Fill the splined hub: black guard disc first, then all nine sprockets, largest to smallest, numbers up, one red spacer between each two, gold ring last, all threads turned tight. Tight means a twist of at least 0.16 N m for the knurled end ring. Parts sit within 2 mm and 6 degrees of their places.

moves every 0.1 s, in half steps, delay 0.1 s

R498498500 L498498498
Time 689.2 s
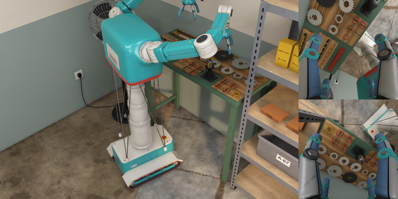C541 R591744642500600500455500589126t500427623i572500623m500572623r428500623e556704580 L550727722500600500546500411126t500573623i573500623m500427623r427500623e494688765

R486498499
R466496496
R438494496 L498496500
R412496496
R393496495
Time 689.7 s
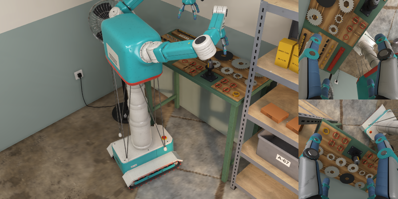C541 R579744641500600500455500589126t500427623i572500623m500572623r428500623e553703576 L550727721499600500546500411126t500573623i573500623m500427623r427500623e494688765

R387496493
R389496493
R395496493
R411496494
R436496496
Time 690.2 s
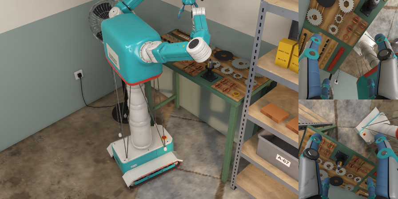C541 R553744640501600500455500589126t500427623i572500623m500572623r428500623e547702570 L550727722499600500546500411126t500573623i573500623m500427623r427500623e494688765

R462498499
hold
hold
hold
hold
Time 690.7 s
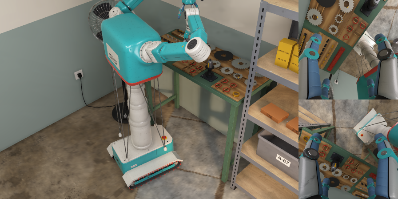C541 R547744640500600500455500589126t500427623i572500623m500572623r428500623e545701569 L550727722499600500546500411126t500573623i573500623m500427623r427500623e494688765

R498496500
R498494500
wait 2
R498498498
L498498502
L497500510
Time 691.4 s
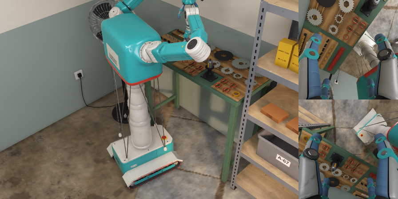C541 R546743640500600500455500589126t500427623i572500623m500572623r428500623e545701569 L550727722500600500546500411126t500573623i573500623m500427623r427500623e494688766

L496504526498498500500
L493510547498496500500
L488514565498494498500
L481520579496494498500e473520576
L472528594496492498500e464526587
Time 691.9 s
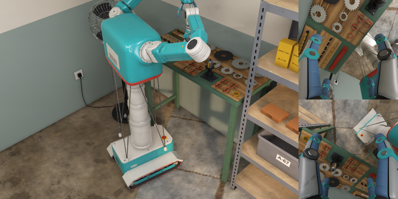C541 R546743640500600500455500589126t500427623i572500623m500572623r428500623e545701569 L548731735500600498549498413126t500573623i573500623m500427623r427500623e489690778

L465536603498490500500e452532591
L455542607498490500500e442534592
L447546608498490498500e432538591
L437550604500488500500e422540585
L428552597502488500500e415538576
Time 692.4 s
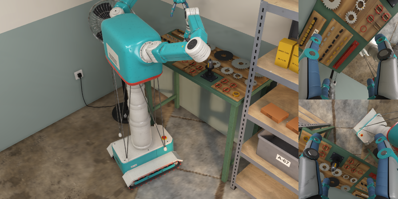C541 R546743640500600500455500589126t500427623i572500623m500572623r428500623e545701569 L537742761502600496556496417126t500573623i573500623m500427623r427500623e477698798

L424552587502488500500e408536566
L421550575502490502500e407532554
L420546565502490502500e414526540
L425540553504492502500e420524531
L434534538504492502500
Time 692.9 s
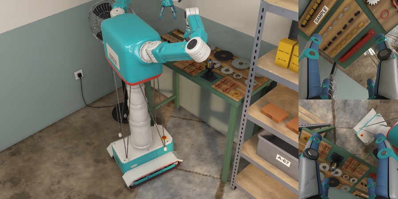C541 R546743640500600500455500589126t500427623i572500623m500572623r428500623e545701569 L517756782502600498564497423126t500573623i573500623m500427623r427500623e453707815

L448526528502494502500
L461518521502496502500
L475510512502498502500
hold
L498498500
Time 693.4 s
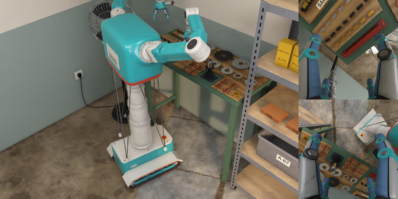C541 R546743640500600500455500589126t500427623i572500623m500572623r428500623e545701569 L506762788500600500567500426126t500573623i573500623m500427623r427500623e440710818

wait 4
L498496498
hold
hold
L498496500
hold
hold
B499500498
B496500489
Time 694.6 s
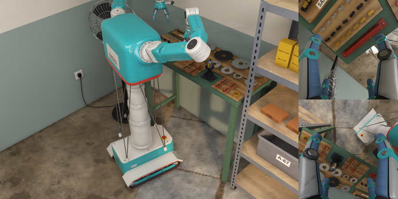C541 R546743640500600500455500589126t500427623i572500623m500572623r428500623e545701569 L506761788500600500567500426126t500573623i573500623m500427623r427500623e439710818

B492500474
L498496496 B488500458
R494496496 B483499446
L500498498 B480498435
R498498498 B478497424
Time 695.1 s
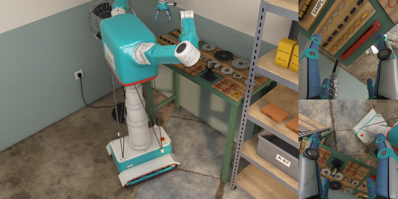C541 R535743629500600500465500594126t500427623i572500623m500572623r428500623e523701556 L512761780500600500559500419126t500573623i573500623m500427623r427500623e451710817

L502498498 B477496415
B477495411
R500498500 B478494408
B481492411
B485491419
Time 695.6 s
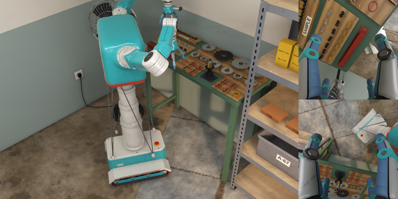C541 R513743612500600500484500599126t500427623i572500623m500572623r428500623e491701544 L520761765500600500542500409126t500573623i573500623m500427623r427500623e466710814

B490490433
B494488452
L500498502 B499488472
R502498502 B501487483
B501486489
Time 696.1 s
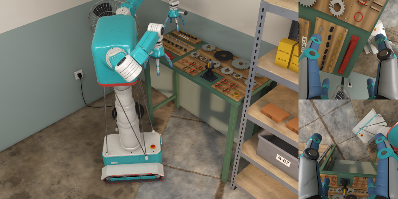C541 R496743600500600500501500600126t500427623i572500623m500572623r428500623e462701538 L529761750500600500525500403126t500573623i573500623m500427623r427500623e485710807

R500498502 L496498502 B501486485
R494496502 B501485477
R496496500 B501485473
L502498498 B501484467
R500498498 B501483461
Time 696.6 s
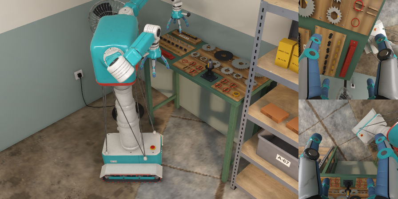C541 R491743597500600500509500600126t500427623i572500623m500572623r428500623e450701537 L535761744500600500518500402126t500573623i573500623m500427623r427500623e497710803

B501482457
B500481453
B500479448
L500498500 B500478440
B501477438
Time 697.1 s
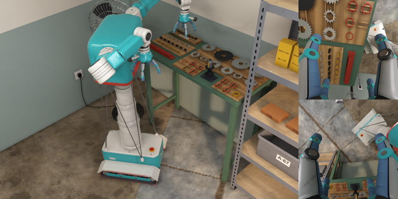C541 R476743589500600500527500596126t500427623i572500623m500572623r428500623e424701538 L547761725500600500499500400126t500573623i573500623m500427623r427500623e522710790

B501475438
B500473436
L500498500 B499471435
R498498500 B499469429
B500467423
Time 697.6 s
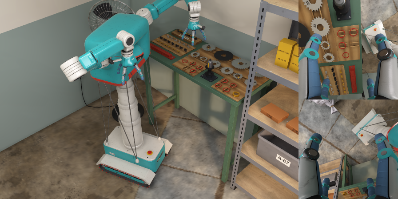C541 R455743583500600500551500586126t500427623i572500623m500572623r428500623e391701547 L558761696500600500474500403126t500573623i573500623m500427623r427500623e551710765

L500498496 B500465423
B499463428
B499460433
B499457432
B499455432
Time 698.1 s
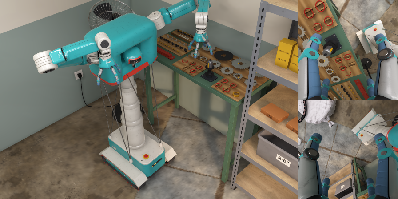C541 R427743583500600500576500565126t500427623i572500623m500572623r428500623e355701569 L562761656500600500444500417126t500573623i573500623m500427623r427500623e577710723

B498453432
B498450434
B499448434
R498498500 L498498500 B500445426
B502444419
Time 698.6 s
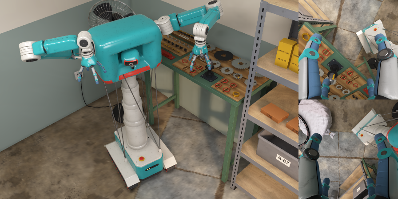C541 R405743590500600500591500542126t500427623i572500623m500572623r428500623e332701597 L554761624500600500423500436126t500573623i573500623m500427623r427500623e588710685

R498498500 B505442417
B508440430
B509439444
B508438449
B507436455
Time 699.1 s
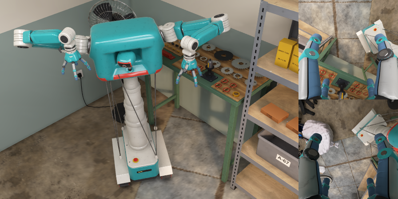C541 R382743604500600500599500511126t500427623i572500623m500572623r428500623e315701634 L534761589500600500407500463126t500573623i573500623m500427623r427500623e586710636

R498498498 B506434460
B506432464
L502498502 B506431469
B505430474
R500498500 B504428478
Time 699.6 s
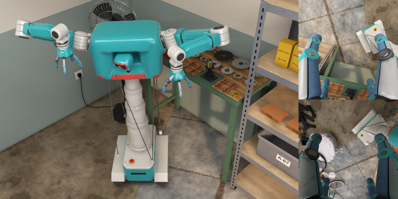C541 R370743615500600500600500490126t500427623i572500623m500572623r428500623e311701657 L517761569500600500401500483126t500573623i573500623m500427623r427500623e577710606

B503427484
B502426491
B502425497
L502498502 B502424500
B501423505
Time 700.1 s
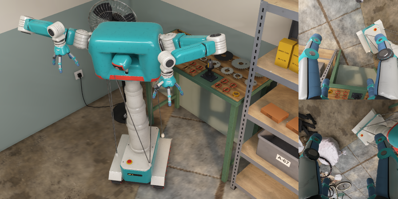C541 R365743622500600500598500479126t500427623i572500623m500572623r428500623e311701669 L506761559500600500400500495126t500573623i573500623m500427623r427500623e570710590

R500498500
hold
hold
hold
hold
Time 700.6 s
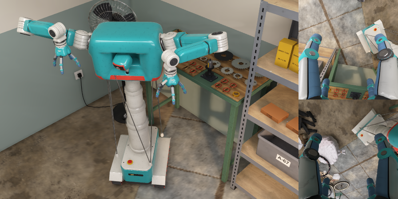C541 R367743620500600500598500482126t500427623i572500623m500572623r428500623e311701667 L509761562500600500400500491126t500573623i573500623m500427623r427500623e572710593

hold
hold
hold
hold
hold
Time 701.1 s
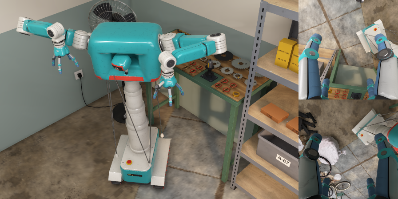C541 R367743617500600500599500485126t500427623i572500623m500572623r428500623e310701660 L511761563500600500401500489126t500573623i573500623m500427623r427500623e574710598

B500500500
B502500512
B503500516
B504500510
B507500520
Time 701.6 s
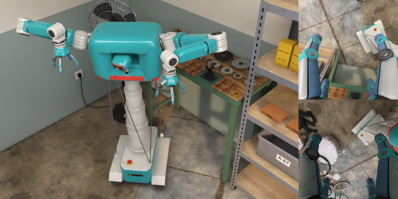C541 R367743616500600500599500485126t500427623i572500623m500572623r428500623e310701659 L511761563500600500401500489126t500573623i573500623m500427623r427500623e574710599

R500498502 L502496502 B510500530
B512501536
R502498498 B514502540
L498498500 B517503544
B519504548
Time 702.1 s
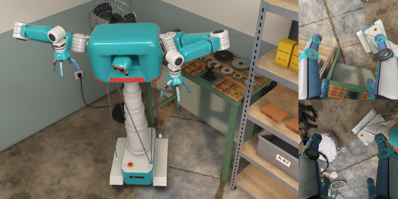C541 R370743605500600500600500493126t500427623i572500623m500572623r428500623e310701642 L518761563500600500402500481126t500573623i573500623m500427623r427500623e578710604

R502498498 L502500500 B521505552
B524507554
B526508554
B528510550
B529511547
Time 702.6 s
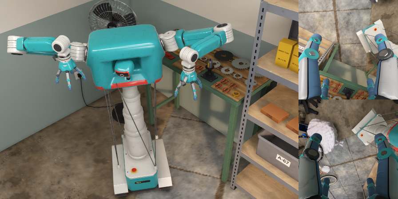C541 R383743577500600500599500514126t500427623i572500623m500572623r428500623e317701601 L537761568500600500408500460126t500573623i573500623m500427623r427500623e587710621

B530512547
B531513550
B532515554
R502498500 B533517557
B534518559
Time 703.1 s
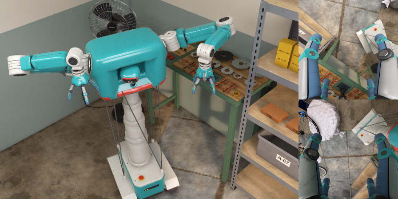C541 R407743545500600500592500539126t500427623i572500623m500572623r428500623e336701552 L558761575500600500421500438126t500573623i573500623m500427623r427500623e593710639

B535520562
B535522564
L502498502 B536523565
B536526566
B536528567
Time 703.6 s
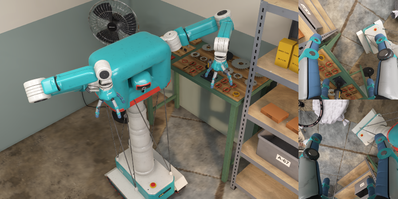C541 R444743517500600500577500564126t500427623i572500623m500572623r428500623e374701502 L579761590500600500443500418126t500573623i573500623m500427623r427500623e594710661

B537530568
B538532567
B538534566
B539536566
B541538565
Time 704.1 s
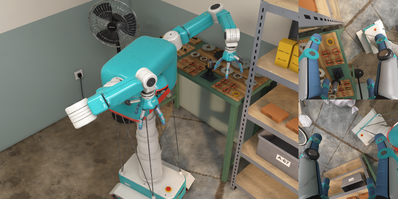C541 R495743499500600500550500587126t500427623i572500623m500572623r428500623e441701459 L596761614500600500475500403126t500573623i573500623m500427623r427500623e584710688

B543540563
R502498502 B543541564
B543542563
B542544560
B541545556
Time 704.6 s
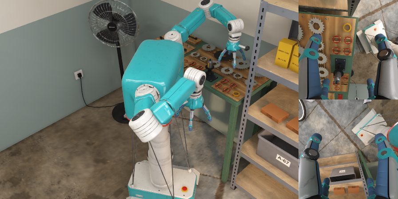C541 R538743498500600500524500597126t500427623i572500623m500572623r428500623e491701445 L605761636500600500502500400126t500573623i573500623m500427623r427500623e575710703

B539547554
B537548551
B535549546
B533551542
B531552539
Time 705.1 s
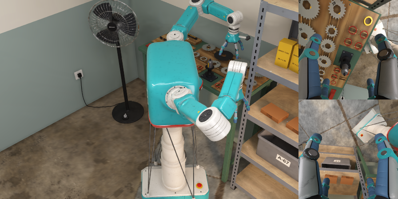C541 R584743509500600500496500600126t500427623i572500623m500572623r428500623e559701446 L609761661500600500530500405126t500573623i573500623m500427623r427500623e560710716

B528553536
B525554531
B523556525
R498498500 L500498500 B521557521
B518558516
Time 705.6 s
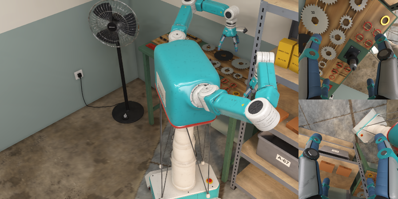C541 R611743522500600500478500598126t500427623i572500623m500572623r428500623e592701454 L608761676500600500547500412126t500573623i573500623m500427623r427500623e551710721

B515559512
B512560506
B510561501
B507561495
L498496498 B504562490
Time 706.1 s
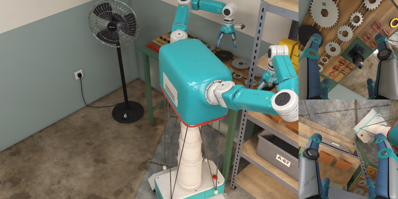C541 R628743534500600500466500594126t500427623i572500623m500572623r428500623e619701464 L607761686500600500557500418126t500573623i573500623m500427623r427500623e544710724

B500563485
R494496496
hold
hold
R502498506
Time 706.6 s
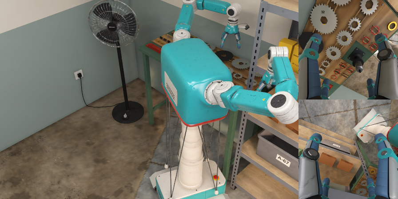C541 R625743530500600500472500596126t500427623i572500623m500572623r428500623e611701460 L612761683500600500553500415126t500573623i573500623m500427623r427500623e553710725

hold
hold
R498498496
hold
L496496500
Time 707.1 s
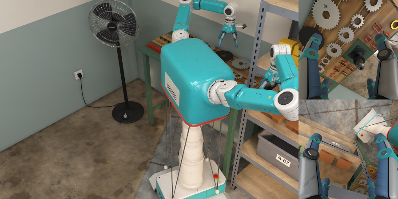C541 R628743533500600500468500595126t500427623i572500623m500572623r428500623e616701463 L610761685500600500556500417126t500573623i573500623m500427623r427500623e548710725

hold
R500502500e506510500 L500502500e502516502 B501500500
R500516500e514534501 L498518498e509548507
R500532498e518558501 L502536498e515576509
R504546504e526570506 L498546504e507588512
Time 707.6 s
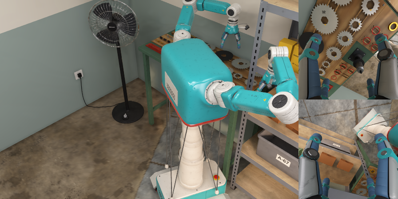C541 R627746531500600500470500595126t500427623i572500623m500572623r428500623e617708462 L612764684500600500554500416126t500573623i573500623m500427623r427500623e553719726

R496544504500498500500e526570506 L488544505500498500500e507586510
R494538500e520564505 L492536499e511580507
R498528498500500500500e516554503 L502526496500500500500e516568503
R500510498500502500500e512534503 Le512546501
Re506514502
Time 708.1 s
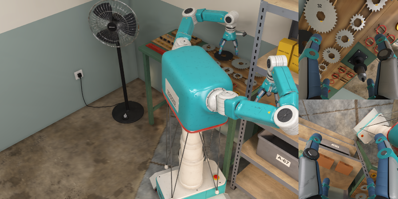C541 R627757532500600500469500595126t500427623i572500623m500572623r428500623e622723463 L611775685500600500555500416126t500573623i573500623m500427623r427500623e555738728

hold
hold
R498500500
hold
Lt500507497i507500497m500493497r493500497
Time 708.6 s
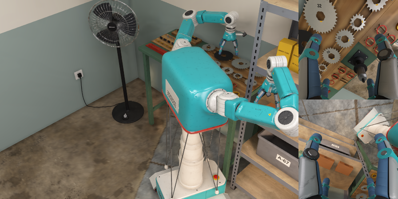C541 R627756532500600500470500595126t500427623i572500623m500572623r428500623e622723463 L611774685500600500555500416126t500573623i573500623m500427623r427500623e555738728

Lt500518490i518500490m500482490r482500490
L500498500t500526482i527500481m500473481r473500481
Lt500525480i526500479m500474479r474500479
Lt500516485i518500483m500482483r482500483
hold
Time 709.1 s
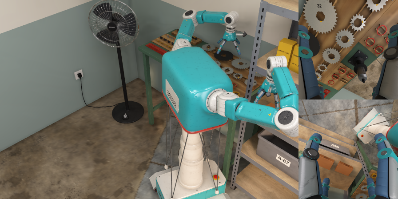C541 R627756532500600500470500595126t500427623i572500623m500572623r428500623e622723463 L611774685500600500555500416126t500600605i599500606m500401606r401500606e555738728

Lt500503496
hold
R500498498 L500498498 B498501500
B489501500
B476501500
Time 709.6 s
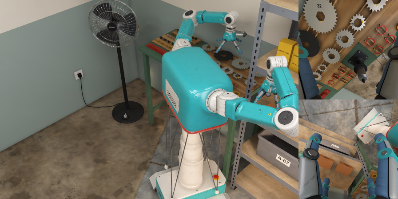C541 R626757532500600500470500595126t500427623i572500623m500572623r428500623e619723462 L611775684500600500555500416126t500604600i604500601m500396601r396500601e555738727

B468500506
B471499510
L500498500 B484499510
hold
hold
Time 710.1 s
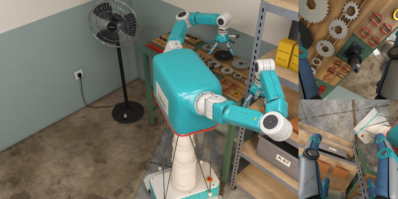C541 R613756527501600500470500596126t500427623i572500623m500572623r428500623e609723459 L598774680501600500554500416126t500604600i604500601m500396601r396500600e544738724

L502498500500502500500
hold
L494496498
hold
hold
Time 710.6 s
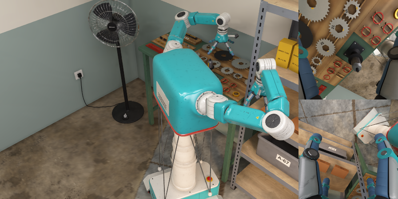C541 R615756529500600500470500595126t500427623i572500623m500572623r428500623e610723460 L598774681500600500554500416126t500604600i604500600m500396600r396500600e542738724

hold
L501496516500504500500t500500501i498500502m500502502r502500502 B500500500
L511498537500510500500t500491507i489500509m500511509r511500509
L518498563500514500500t500489509i489500510m500511510r511500510
L521498581500516500500t500488509i489500508m500511508r511500508
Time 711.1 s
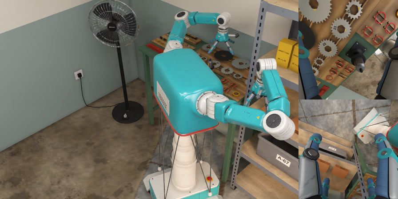C541 R615756529500600500469500595126t500427623i572500623m500572623r428500623e610723460 L600774686500600500550500413126t500599605i598500606m500402606r402500606e540739725

L524498591500516500500t500489508i488500508m500512508r512500508
L526502596502518500500t500491507i489500508m500511508r511500508
L529506598502520500500t500494505i489500507m500511507r511500507
L526512596502522500500t500496503i494500504m500506504r506500504
L526520594500522500500t500495503i496500502m500504502r504500502
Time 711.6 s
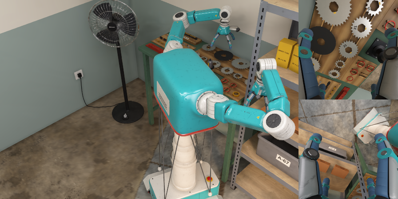C541 R615756529500600500470500595126t500427623i572500623m500572623r428500623e610723460 L607775709500600500537500407126t500586615i584500617m500416617r416500617e538740726

L524530591500520500500t500497502i497500502m500503502r503500502
L521546581502520500500t500491504i486500506m500514506r514500506
L517560569502520498500t500499500i498500501m500502501r502500501
L509576551502520500500t500492504i487500505m500513505r513500505
L504588534502518500500t500502500i506500497m500494497r494500497
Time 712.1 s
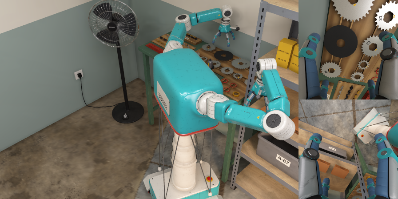C541 R615756529500600500470500595126t500427623i572500623m500572623r428500623e610723460 L614788733500600500517500402126t500579619i574500622m500426622r426500622e542747725

L503592516500514500500
L502584506500512500500t500503499
L504566504
L504544504502504498500
L502520502
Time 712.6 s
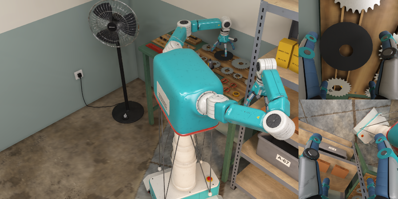C541 R615756529500600500470500595126t500427623i572500623m500572623r428500623e610723460 L615810737499600500507500400126t500579619i579500619m500421619r421500619e543755724

hold
hold
hold
L500506498
L502516498
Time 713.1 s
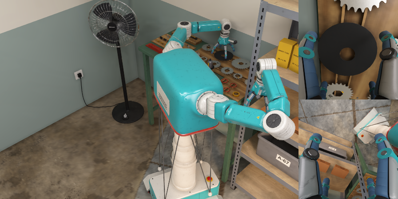C541 R615756529500600500470500595126t500427623i572500623m500572623r428500623e610723460 L615811737500600500506500400126t500580619i579500619m500421619r421500619e543755725

L502522500
L502522500
L500520498
L500516498
L498508500
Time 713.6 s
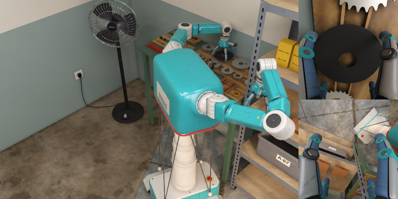C541 R615756529500600500469500595126t500427623i572500623m500572623r428500623e610723460 L616817737500600500506500400126t500580619i579500619m500421619r421500619e544758724

hold
L500498500
hold
hold
L498502500
L498506500
